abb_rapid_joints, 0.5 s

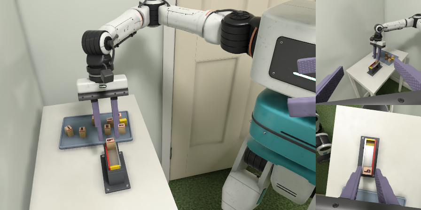R joints 80 91 -81 112 -84 79 -37, 381 -416 110, 11 17 -98, 85 -53 1, 34. L joints 65 42 -20 141 -84 72 20, 314 12 415, 26 -89 -37, -96 -28 0, 128. Torso joints 304. Base. Camera 719 105 614, -60 -58 -55, -70 72 0
T_ROB_R: MoveAbsJ [80.0,90.9,-81.0,112.4,-83.5,79.4,-36.9], vmax, fine, tool0;
T_ROB_R: g_MoveTo 33.8;
T_ROB_L: MoveAbsJ [65.1,41.5,-20.2,140.8,-83.8,72.3,20.4], vmax, fine, tool0;
T_ROB_L: g_MoveTo 128.0;
Set_torso [304.4];
Set_base [0.0,0.0,0.0];

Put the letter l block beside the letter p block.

T_ROB_R: MoveAbsJ [80.3,96.8,-78.6,105.7,-80.5,77.6,-30.1], vmax, fine, tool0;
Set_base [0.0,0.1,0.0];
